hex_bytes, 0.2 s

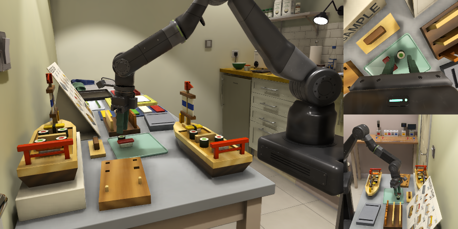R -180 279 917, -12 99 2, 18 0 98, 35. Base. Camera 337, -1 25 97, 100 3 0

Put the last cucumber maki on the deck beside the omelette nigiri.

82381382D7FE817809AE1800800800
